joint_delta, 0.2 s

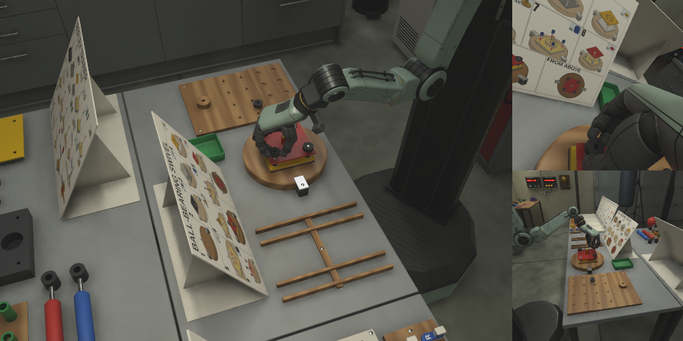R joints 17 7 110 -24 -88 38, 552 -217 88, 1 0 -100, 50 -87 0, 21, tips 20 35 148, 30 75 150, 8 76 150, -14 52 67. Torso joints 710. Base. Camera 1275 382 1071, -49 -45 -75, -67 75 -2

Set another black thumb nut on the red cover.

R500497494500508503485t500509498i499496499m500495498r500500500 B500500500
